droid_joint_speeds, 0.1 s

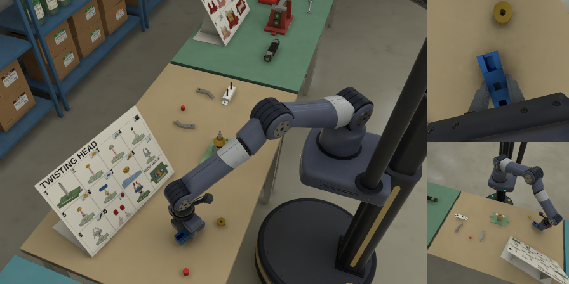R joints -51 76 36 -1 75 -12, 453 484 30, -6 -10 -99, -90 44 1, 32. Torso joints 590. Base. Camera 152 1077 1152, 24 -64 -73, -94 -35 0

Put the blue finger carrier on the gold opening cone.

[0.19, -0.50, 0.67, -0.03, -0.17, -0.34, 1.00, 0.001, 0.000, 0.000, 0.00]
